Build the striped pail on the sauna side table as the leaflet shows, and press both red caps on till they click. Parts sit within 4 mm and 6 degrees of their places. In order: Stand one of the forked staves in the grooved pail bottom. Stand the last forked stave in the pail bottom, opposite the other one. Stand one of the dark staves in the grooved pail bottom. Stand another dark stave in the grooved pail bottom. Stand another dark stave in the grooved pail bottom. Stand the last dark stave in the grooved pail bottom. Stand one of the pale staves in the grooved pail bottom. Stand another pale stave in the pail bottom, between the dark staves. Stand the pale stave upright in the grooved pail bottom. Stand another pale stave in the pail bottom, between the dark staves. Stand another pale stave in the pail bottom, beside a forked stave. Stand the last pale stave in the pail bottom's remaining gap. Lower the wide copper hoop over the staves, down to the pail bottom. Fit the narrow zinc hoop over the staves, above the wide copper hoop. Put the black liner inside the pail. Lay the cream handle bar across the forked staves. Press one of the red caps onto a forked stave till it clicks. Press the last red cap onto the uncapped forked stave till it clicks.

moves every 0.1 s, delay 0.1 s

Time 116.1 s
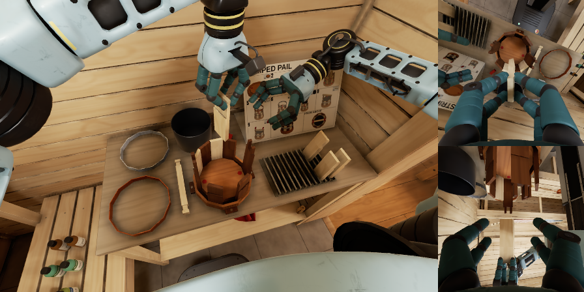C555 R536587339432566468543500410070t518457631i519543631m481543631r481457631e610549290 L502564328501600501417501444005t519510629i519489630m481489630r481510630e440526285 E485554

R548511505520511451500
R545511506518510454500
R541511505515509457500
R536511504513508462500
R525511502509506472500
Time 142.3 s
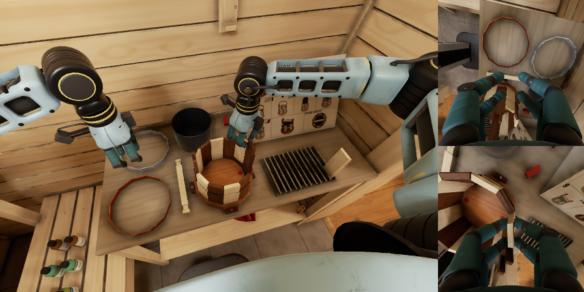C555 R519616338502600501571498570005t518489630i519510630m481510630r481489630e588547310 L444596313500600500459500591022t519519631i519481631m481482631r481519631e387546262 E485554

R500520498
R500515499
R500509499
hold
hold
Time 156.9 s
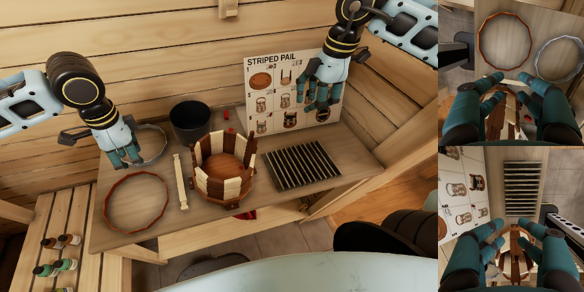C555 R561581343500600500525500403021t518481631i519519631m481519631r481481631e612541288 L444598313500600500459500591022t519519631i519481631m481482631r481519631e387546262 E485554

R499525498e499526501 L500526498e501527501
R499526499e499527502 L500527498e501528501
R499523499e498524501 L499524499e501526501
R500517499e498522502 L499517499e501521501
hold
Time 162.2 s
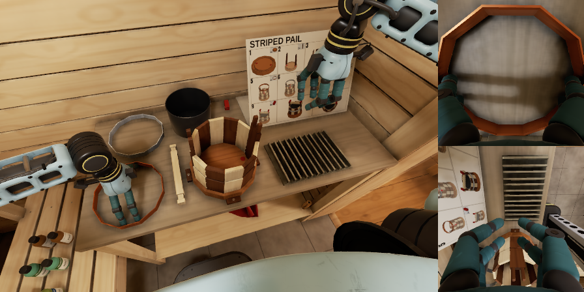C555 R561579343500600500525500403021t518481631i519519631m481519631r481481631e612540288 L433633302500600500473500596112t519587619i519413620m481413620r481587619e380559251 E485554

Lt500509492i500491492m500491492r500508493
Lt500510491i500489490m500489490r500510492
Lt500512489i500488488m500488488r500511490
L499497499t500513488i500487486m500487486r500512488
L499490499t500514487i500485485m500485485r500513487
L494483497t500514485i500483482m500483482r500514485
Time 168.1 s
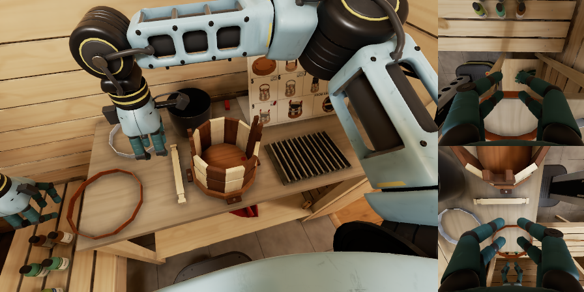C555 R458591307499600498525499403019t518482631i519518631m481518631r481483631e537528313 L385624288503600500474500597016t519515630i519484630m481484630r481516630e374551214 E485554

R470573488 Lt500501500i500501500
R480574492 Lm500496501
R489570495
R495557498 Lr500501500
R499542499
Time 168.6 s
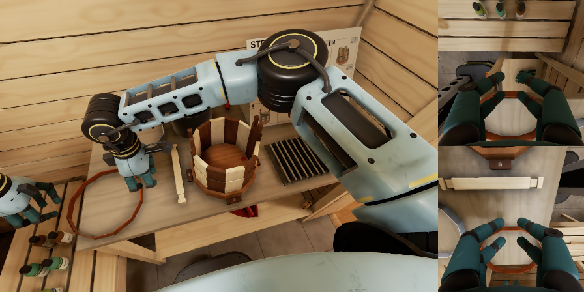C555 R451617305498600499525499403019t518482631i519518631m481518631r481483631e526542312 L385624288503600500474500597020t519518631i519482631m481482631r481518631e374551214 E485554

R500525499
R501512499
R501504500
hold
hold
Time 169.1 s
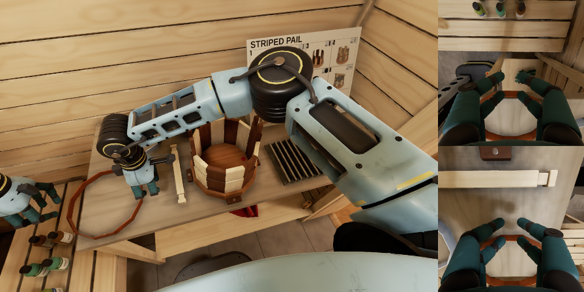C555 R450624305497600499525500403019t518482631i519518631m481518631r481483631e525546312 L385624288503600500474500597020t519518631i519482631m481482631r481518631e374551214 E485554

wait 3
R502499499 L502499499
R503499500 L503499500
hold
hold
R501500499 L501499499
hold
hold
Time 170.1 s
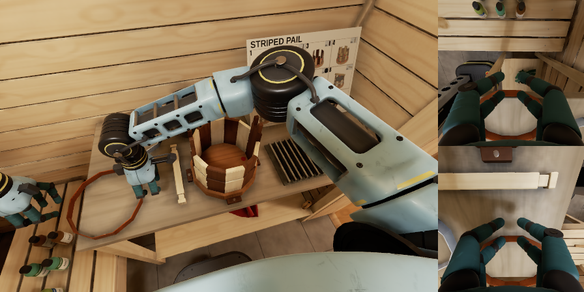C555 R451624305497600499525500403019t518482631i519518631m481518631r481483631e526546312 L386624288503600500474500597020t519518631i519482631m481482631r481518631e373551214 E485554

R502503499 L501502499
R502506499 L502506499
R502513498 L502513499
R500517497 L503517499500501500500
R497515496 L506515500
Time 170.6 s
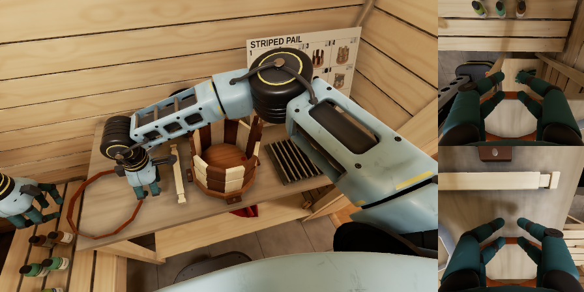C555 R451626305497600499525500403019t518482631i519518631m481518631r481483631e525547312 L386626288503600500474501597020t519518631i519482631m481482631r481518631e373552215 E485554

R494510496 L510510501
R492504496 L511504502
R493502497 L511501502
R495500498
R497499498
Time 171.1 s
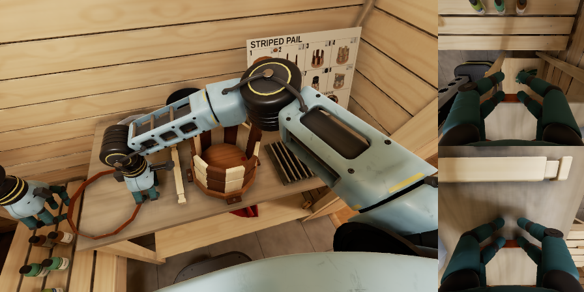C555 R448630304497600499525500403019t518482631i519518631m481518631r481483631e522550310 L389630288503600500475501597020t519518631i519482631m481482631r481518631e373553216 E485554

R498495498r500499500 L505494501
R498488498 L505488501
R498475498 L505475500
R499463498 L506463500
R501450499r500498500 L508450500
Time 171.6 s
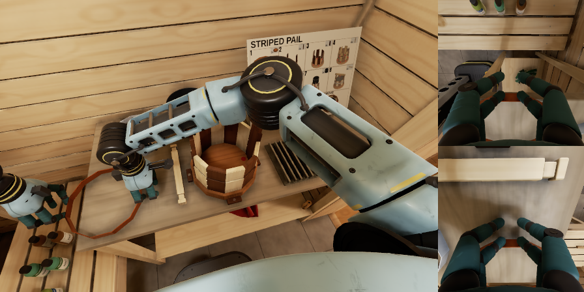C555 R449626303497600499525500403019t518482631i519518631m481518631r481483631e523546310 L389626288503600500475501597020t519518631i519482631m481482631r481518631e374552215 E485554

R504441501499499501500 L511442501500499499500
R508436503499498501500m500501500 L516437502500498499500
R513435506499497501500 L520436503500497499500
R518437509499496501500 L527438503500497499500m500499501
R523440511499495502500 L533440504500496498500
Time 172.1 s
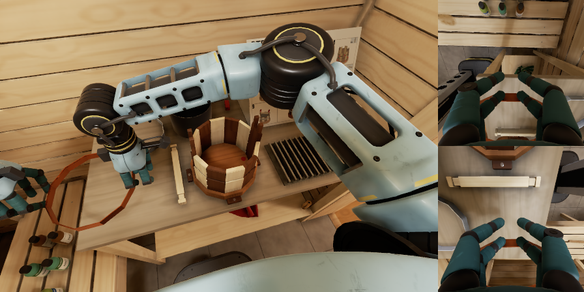C555 R452602305497600499527500404019t518482631i519518631m481516631r481483631e531534313 L393602289503600501472500596021t519519631i519482631m481482631r481518631e374549215 E485554

R530445515499494502500m500502500r500498501 L540445505500495498500
R535449517499493502500m500503500e523487505 L546449506500494498500e500486528
R541455520499492502500r500497501e542483504 L553456507501493497500
R545461522499491503500e546486503 L557462508501492497500m500498500
R548468524499490503500m500503501 L562469508501491497500
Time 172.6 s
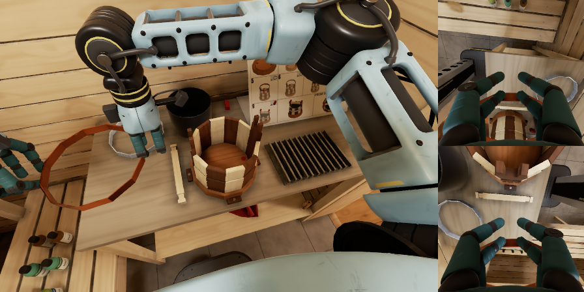C555 R466580313494600498536500407019t518482631i519518631m481517630r481483631e549526315 L409580291505600502464500593021t519519631i519482631m481482631r481517631e374543225 E485554

R550475525499490503500 L565475508501490497500r500502501
R551481527498490502500 L567481509501490496500
R552486527498489502500m500504501 L568486510501490496500
R552489526498489502500 L568490510502490496500r500503501
R552492526499489502500r500496500 L569492510502490497500
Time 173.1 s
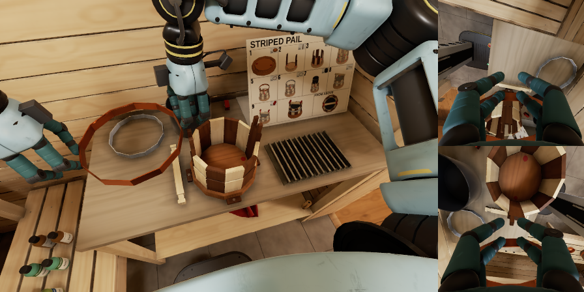C555 R488572325491599495549500413019t518482631i519518631m481517631r481483631e570528314 L434572295508600505451500587021t519519631i519482631m481482631r481517631e378537243 E485554

R551493525499489503500 L569493509502490497500
R551495525499489503500 L569494510502490496500r500503501
R550496525498490503500 L569496510502490496500m500497500
R550499524498490502500m500504502 L568499511502490496500r500504501e540485544
R547502523498490502500r500497501e525508489 L565503510502490496500e541486540
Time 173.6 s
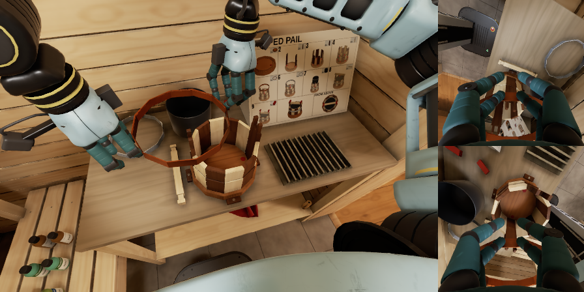C555 R512570338488599490563500422019t518482631i519518631m481518631r481482631e585533310 L464570299510599508437500578021t519519631i519482631m481482631r481518631e391530263 E485554

R542506520499491502500 L560506510503491497500e540488534
R531511514499493501500 L547511507503493497500
R520516508500495501500m500504501r500497501 L532515505
R508515502 L517515503
R501511499 L507511502501499498500
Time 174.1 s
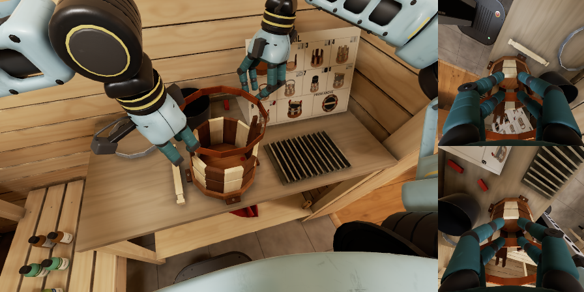C555 R526575345488598488570500429019t518482631i519518631m481518631r481482631e592536306 L481574301511599511430499571021t519519631i519482631m481482631r481518631e403528273 E485554

R497505497 L503506501m500497501
R497502496
hold
Rr500497502 Lr500504500
hold
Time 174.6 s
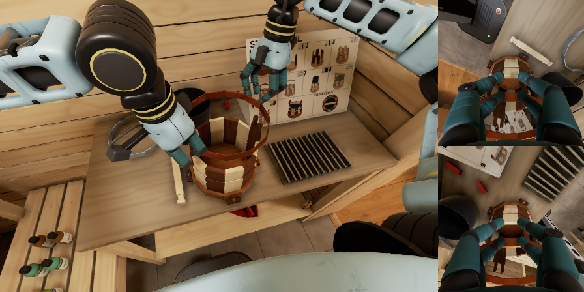C555 R526576345488599488570500429019t518482631i519518631m481518631r481482631e593537306 L482576301511599511430500571021t519519631i519482631m481482631r481518631e403529273 E485554

hold
R495503496m500503500 L500502501r500504501
R495508496 L499508502m500496501
R495518496 L500518502
R496527496r500496501 L500527502
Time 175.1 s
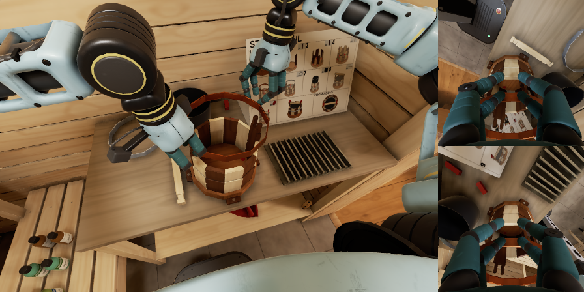C555 R526580345488599488570500429019t518482631i519518631m481519631r481483632e593538306 L482580302511599511430500571021t519519631i519482631m481482631r481519631e402530274 E485554

R496534496r500496501 L501533501
R496537495r500496500 L501536501m500496502
R497537496 L502534501r500503501e501513504
R498536496m500502501 L502531501m500495502e500511503
R498533496 L502525502
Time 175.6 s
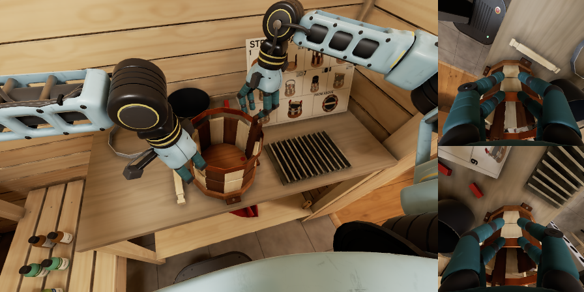C555 R526594345488599488570500429019t518482631i519518631m481518631r481482631e594543306 L482593302511599511430500571021t519519631i519482631m481482631r481519631e402536275 E485554

R498530496 L502520502m500495501
R498524496 L502514502
R497518496 L502511502
R497513496 L502509502
R497510496 L501508501
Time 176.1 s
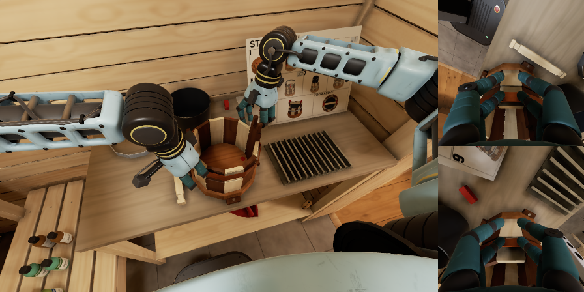C555 R526604345488599488570500429019t518482631i519518631m481518631r481482631e594547306 L482600302511599511430500571021t519519631i519482631m481482631r481518631e402539276 E485554

R496508495 L500506500
R495505494 L499505499
R495504494 L499506500
R495504495 L500508500m500495500
R496504496 L501510501r500504502
